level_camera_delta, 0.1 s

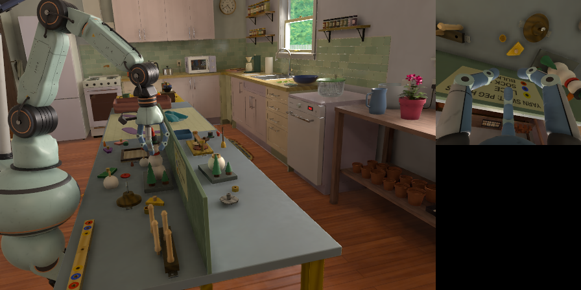R -238 331 1064, 1 100 1, -2 -1 100, 38, tips 0 -27 147, 23 14 147, -24 14 146. Base. Camera 554, -1 30 96, 100 5 0

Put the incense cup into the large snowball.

R481539474499515501501t500500500i500500500m500500500 B500500500
